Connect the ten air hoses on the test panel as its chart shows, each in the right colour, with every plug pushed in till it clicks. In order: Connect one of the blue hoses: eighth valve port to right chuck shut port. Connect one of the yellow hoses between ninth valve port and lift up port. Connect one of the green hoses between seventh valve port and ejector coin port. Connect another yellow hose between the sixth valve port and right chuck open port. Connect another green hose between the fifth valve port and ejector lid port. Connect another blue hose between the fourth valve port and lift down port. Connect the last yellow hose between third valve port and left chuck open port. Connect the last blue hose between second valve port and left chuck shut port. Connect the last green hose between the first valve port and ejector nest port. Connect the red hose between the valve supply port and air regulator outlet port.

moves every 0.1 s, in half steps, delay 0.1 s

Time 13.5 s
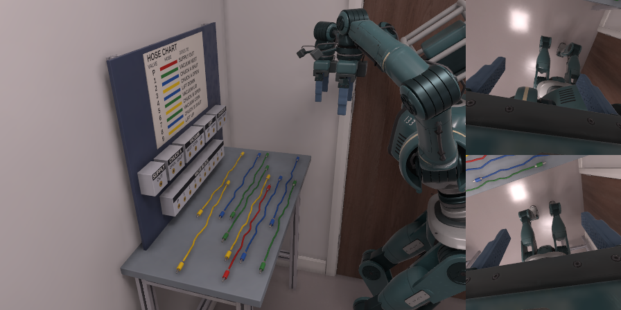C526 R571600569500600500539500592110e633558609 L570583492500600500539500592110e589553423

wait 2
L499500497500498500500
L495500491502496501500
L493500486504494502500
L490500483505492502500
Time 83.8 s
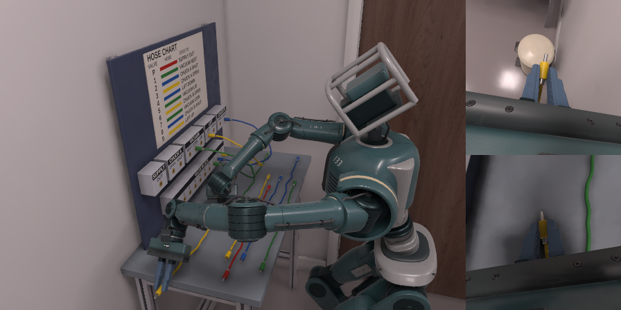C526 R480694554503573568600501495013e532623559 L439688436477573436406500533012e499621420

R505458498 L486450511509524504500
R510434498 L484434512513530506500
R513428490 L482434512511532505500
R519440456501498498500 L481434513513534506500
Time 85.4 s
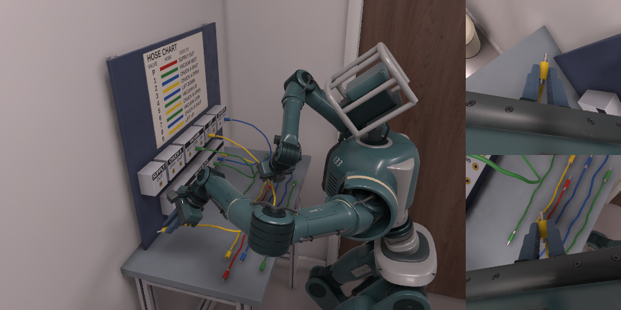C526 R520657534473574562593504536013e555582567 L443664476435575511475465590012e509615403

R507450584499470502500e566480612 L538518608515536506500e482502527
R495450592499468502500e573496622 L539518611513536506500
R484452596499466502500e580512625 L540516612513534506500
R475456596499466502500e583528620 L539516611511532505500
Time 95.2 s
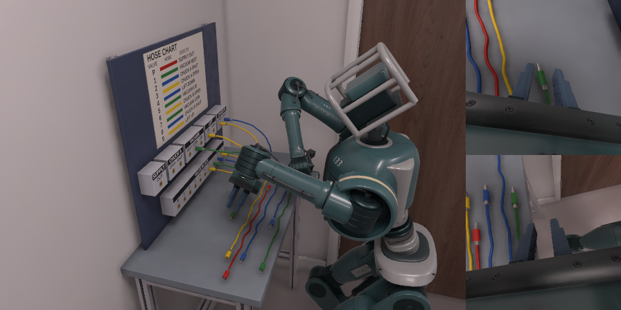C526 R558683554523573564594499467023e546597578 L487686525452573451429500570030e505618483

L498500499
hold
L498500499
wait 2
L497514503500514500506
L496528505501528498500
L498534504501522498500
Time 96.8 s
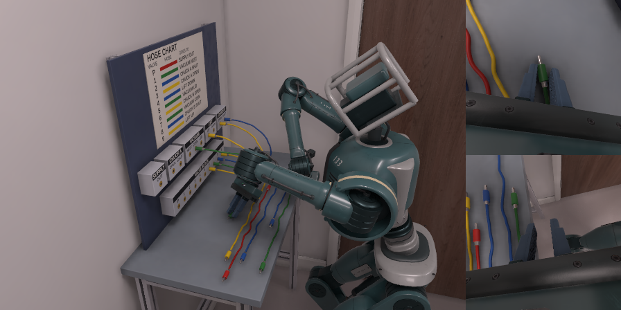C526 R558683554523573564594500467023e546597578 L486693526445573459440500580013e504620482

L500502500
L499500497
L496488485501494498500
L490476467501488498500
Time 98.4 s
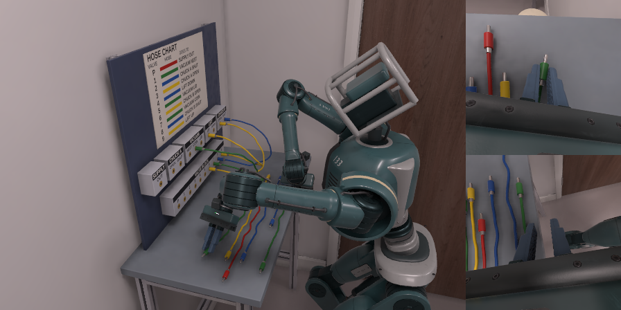C526 R548684548523573564594499467023e542600571 L466689469464574443415500553012e497614433

R399512451e476528446 L466498400499482502500
R396510459e478532451 L467498402500484500500
R392508472e481534459 L465498401500484500500e519524427
R392506487e482534466 L468498403500484500500e521528433
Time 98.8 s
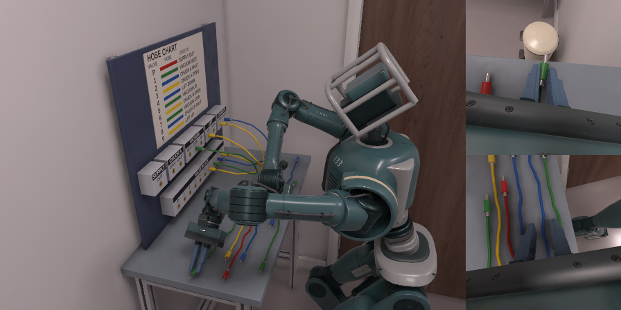C526 R526687538523573564594499466023e537607561 L459688447471574439410500543012e501615418

R390504511e486532478 L472500414498486499500e520526445
R399502532e489528491 L476498435497490501500e515526461
R413498549e494520504 L486500463499494502500
R433496553
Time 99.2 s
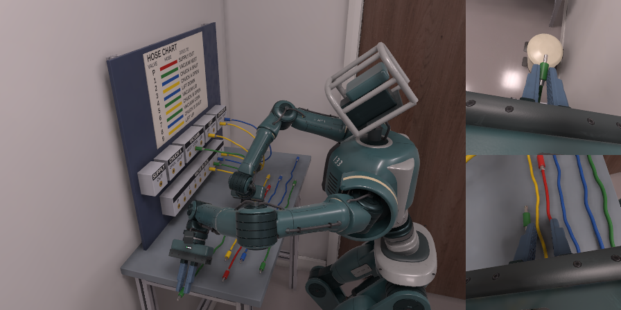C526 R504687542524573564594499466023e535613558 L453688431477573436406500534012e504620409

R462496536 L500498500
R487498514
hold
hold
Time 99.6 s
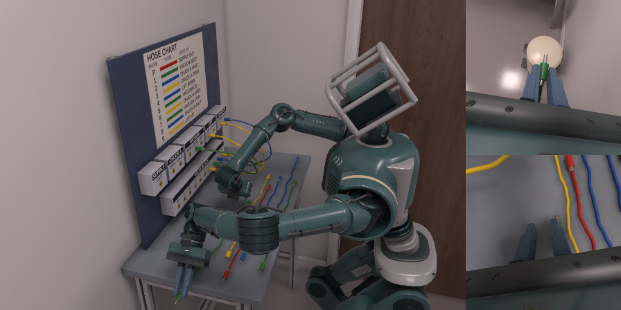C526 R497687548523573564594500467023e534614559 L453688430477573436406500534012e504620409

hold
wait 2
L502500501
hold
hold
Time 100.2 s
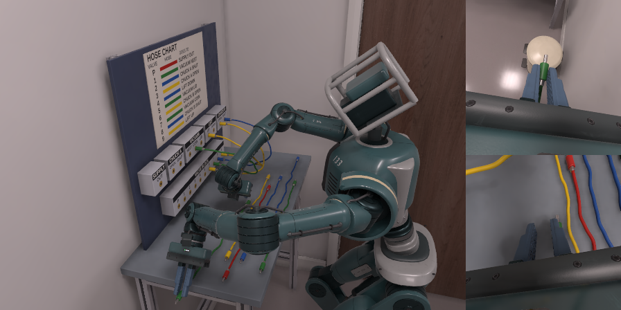C526 R497687548523573564594500467023e534614559 L453688431477573436406500534012e504620409

hold
R517506492500508500497
R533514484500516500500
R527524488500514500500
R511530494
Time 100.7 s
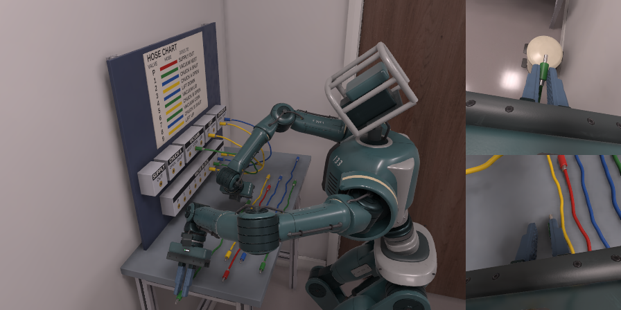C526 R502689546527573563592500460020e534616559 L453688431477573436406500534012e504620409

R497526501498502499500
R491516505
R494512504
R497510501
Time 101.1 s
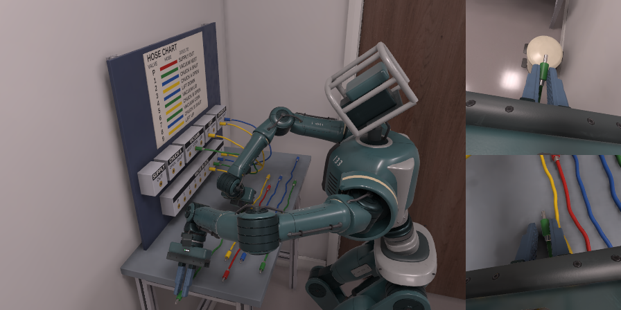C526 R501694546528573562591499459020e533619559 L453688431477573436406500534012e504620409

R498506499
hold
hold
R500502500500500500481
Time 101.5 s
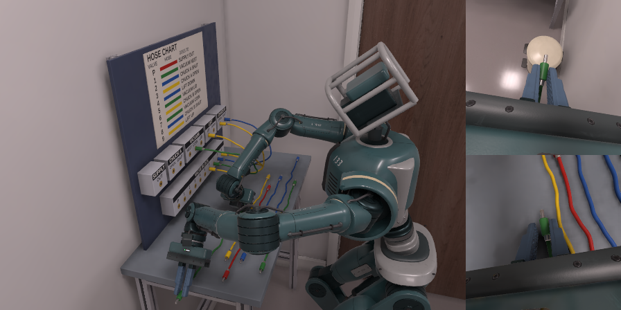C526 R501694546528573562591500459019e533619559 L453688431477573436406500534012e504620409

hold
hold
hold
hold
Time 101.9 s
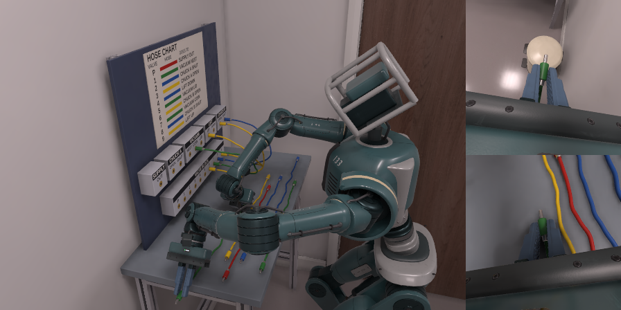C526 R501694546528573562591500459013e533619559 L453688431477573436406500534012e504620409

hold
R503482499 L490470509504510502500
R505458498 L478440516509522504500
R511434496 L471420520513530506500
R512426488500498500500 L471420520515532506500
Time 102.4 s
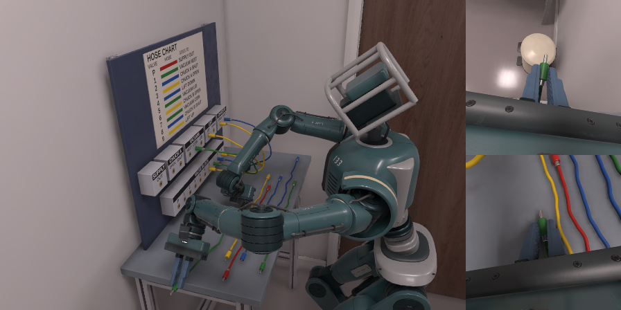C526 R502686546528574562591500459013e535614560 L449678433467576444411495546012e508616405

R511428459499492502500 L469424521515532506500
R512434429498484505500 L470428524515534506500
R518440420498476510500 L475440533515534506500
R524444430497470512500e526446470 L483454543516534509500
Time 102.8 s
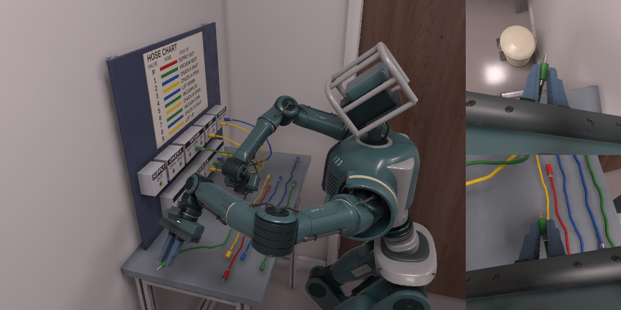C526 R504672533518575563595503469013e538605555 L443663439451579463426485565012e513614399

R530446441494466513500 L490468557516534509500
R533448451492466514500 L497478566516536507500
R529450465492466514500 L503490578516536507500e503496499
R523454477494464513500 L509498585516534507500
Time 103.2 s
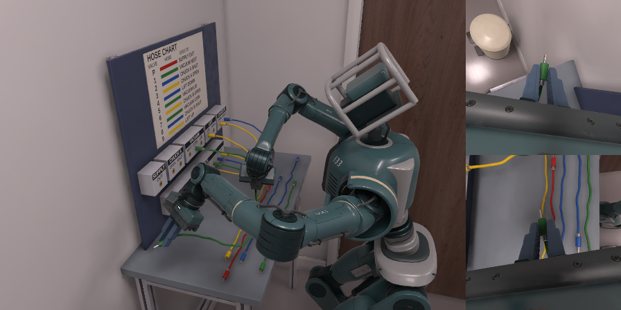C526 R511661523494579561599512494013e544593553 L443658453440579487446473580012e515614397

R515454491494464513500 L514504593515534506500
R505454504494466515500 L516510597515536506500
R495454517494466515500 L519516600516536507500
R486454527494464513500 L524518604516536507500
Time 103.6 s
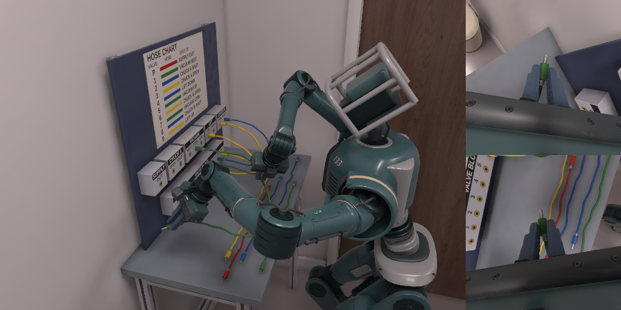C526 R512651523470579553595523519013e551585562 L446659473436576511469461587012e512615399

R478454536494464513500 L527522608516536507500e481504524
R470458544494466515500 L528522611516536507500e477502532
R463460549494466515500 L530524610516534507500
R458462551494464515500 L532524610516534507500
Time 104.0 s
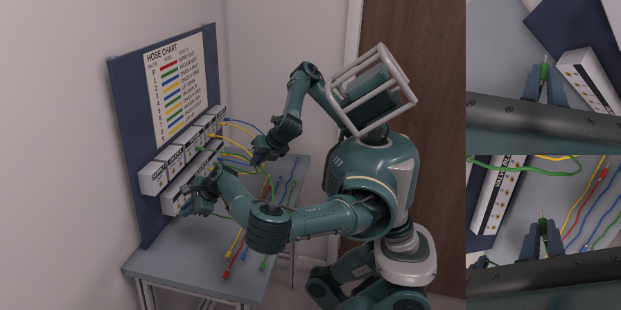C526 R506641532450577539584534542013e559583579 L452664496438569536494450586012e507616406

R452468555494464515500e540516592 L532526610515532506500
R448472558494466515500 L534524611515530506500
R447476560494466513500 L534522611513528506500
R446480559494464513500 L534520611511526505500e468518567
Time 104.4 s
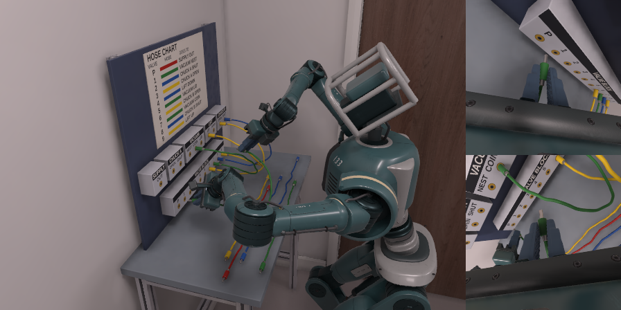C526 R495635544434573520567544560013e567588599 L460669520445562556516442580012e500620417

R445486556494464515500 L532516610509520504500e471514577
R446492553494464515500 L533514609507514503500e473518586
R448498549495466515500 L532510606505508502500e478512589
R449504545494468515500 L530506605
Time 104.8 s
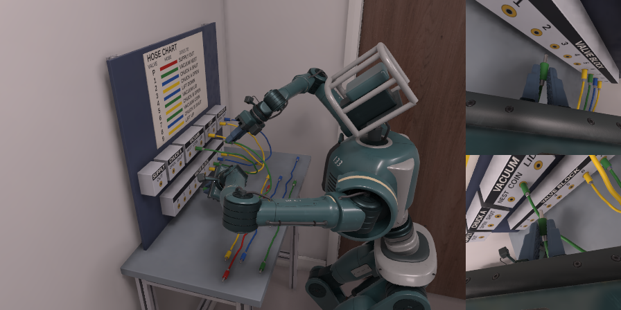C526 R484634556425566498544553573013e575600613 L467672543451558565526438574012e495623435

R453512538494472513500 L529504602
R456518531496478509500 L529502598
R463526521498488505500 L523502578
R468530512499496502500 L517502556
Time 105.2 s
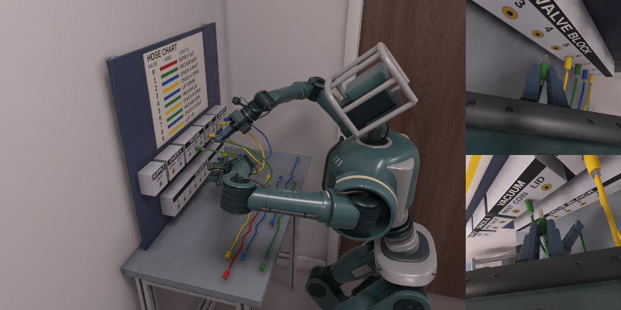C526 R475638563422560484528558577013e576609619 L473673563451558565526438574012e494625455

R482522505 L509500530
hold
R500500500
hold
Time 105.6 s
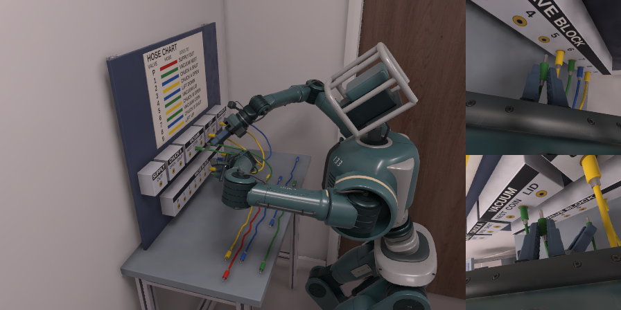C526 R473640563422560484528558577013e575611619 L474673567451557565526438574012e495626459

hold
hold
hold
L499500497
hold
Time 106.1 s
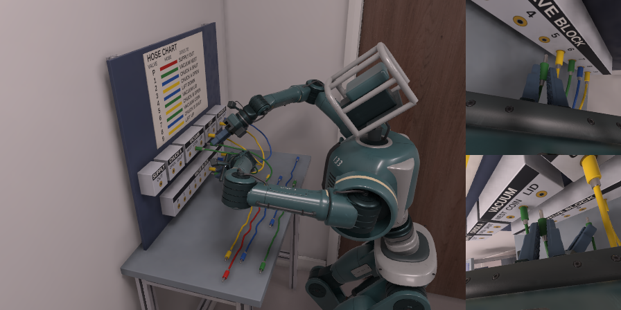C526 R472640563422560484528558577013e575611619 L474673567451557565526438574012e495626459

hold
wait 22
R494502508 L489502500
R486504516e498500499 L480504500
R479504517499500497500e495496496 L478504501
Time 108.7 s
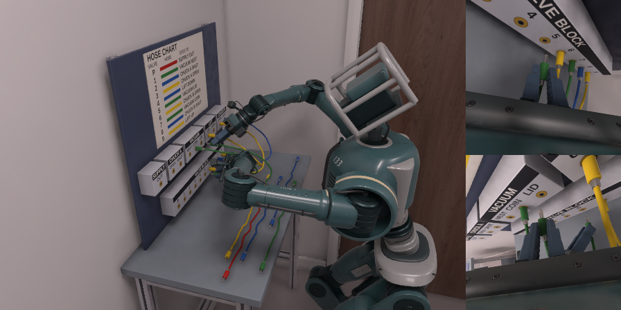C526 R472641565422560484528557577013e575611619 L472673567451557565526438574012e495626458

R477500512 L479502504500498500500
R477498507500500500500 L480500506
R477500507 L482500507
R479500508 L480500506
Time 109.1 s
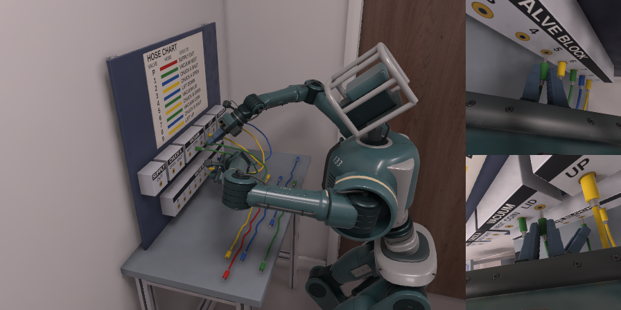C526 R467641567422561483529557577013e572611617 L468673568450557565525438574012e495626460

R480500511501502503500 L477498503501498503500
R476498514502504505500 L471496502
R476498516501506507500 L466494503501496507500
R475496517501506507500 L465494500501494507500
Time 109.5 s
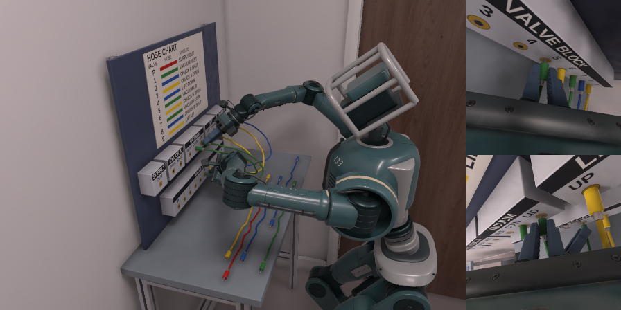C526 R465641568422560484528557577013e571611617 L465674569451558565526438574012e495627460

R474496519501506507500 L461492500503492508500
R479496517 L461492498
R482496516 L470494498
R489498510501502503500 L485496500501496503500
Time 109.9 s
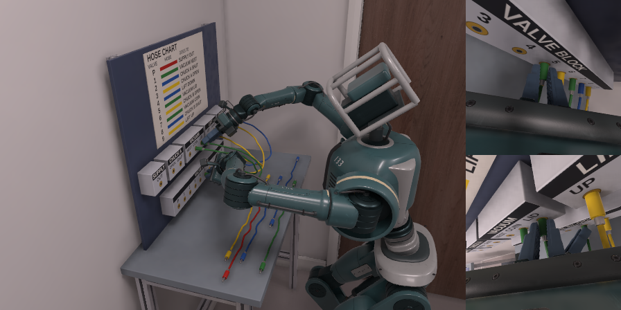C526 R463641568421560484528558577013e570612616 L464674569449557565526438574012e495627461

R497500503499500497500 L499500502499500497500e502488501
R497500501499500497500 L502500501
hold
hold
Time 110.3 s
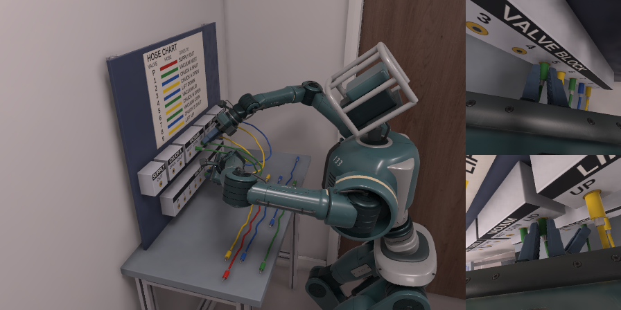C526 R464641568422561483528557577013e570611617 L464674569450558565525438575012e495626461

hold
R500500500
hold
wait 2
R500500500500500500510 L502500501500502500510
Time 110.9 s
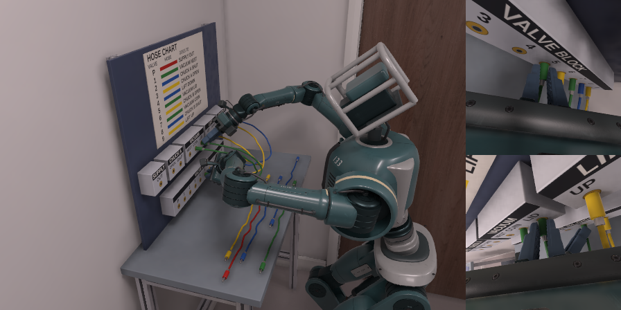C526 R464641568422560484528558577013e570611617 L464674569450557565525438575012e495626461

hold
hold
hold
L498500499
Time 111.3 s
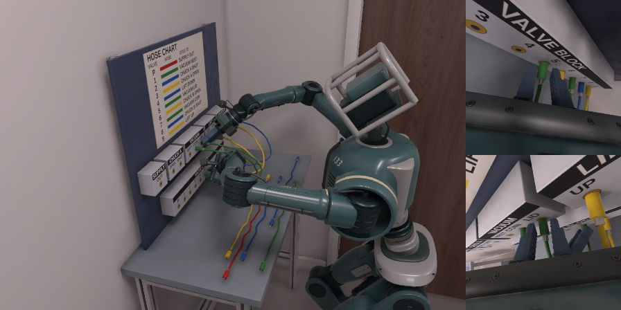C526 R464641568422560484528558577023e570611617 L464674569450557565526438574022e495626461

R506488507 L496490489
R513474515 L491478476
R525460507 L484484452
R536454494 L477502429
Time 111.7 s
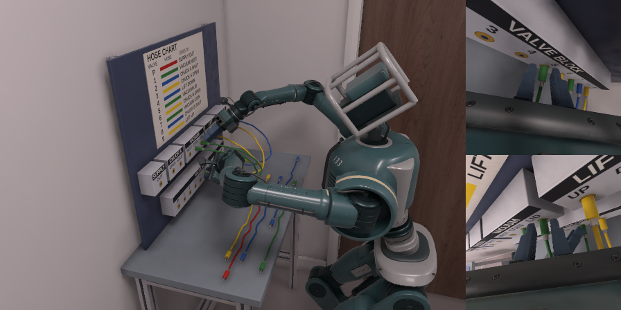C526 R467635570422560484528558577023e573610618 L462671562450557565526438574022e495624455

R544458489501502498500 L467512407
R550468491502508495500 L466510400
R555478494505514493500 L471510398496492498500e508490418
R559486495505516493500 L480510402491482496500e510486437
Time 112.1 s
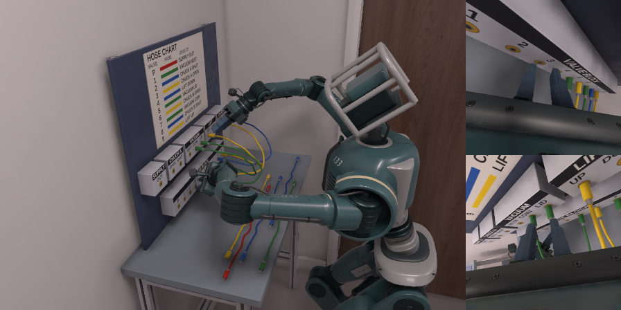C526 R477629568423563489534555576023e579606619 L456673543449558564524439575022e495624437

R564496500506520492500 L493512407488474493500e511488450
R567506501507524490504 L500514410486468492500
R571512503507528488500e523470493 L508514412484464493500
R572518505508528486500 L515512417484464493500
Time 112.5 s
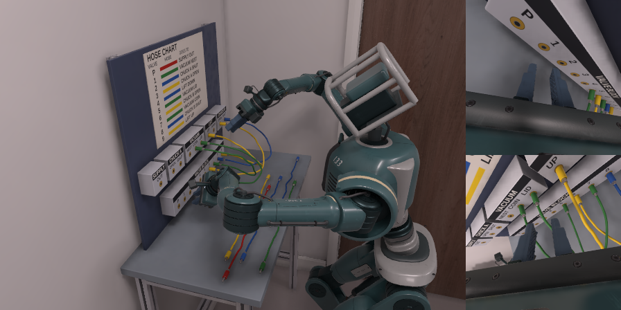C526 R491629568427568505550549571027e584600618 L455676524440566545504446584022e497621427

R573524508509530484500 L521512422484464493500
R573530508509532484500 L525514424484464493500
R574534511511534485500 L531512429484464493500
R574540511511534485500 L535512430484464493500
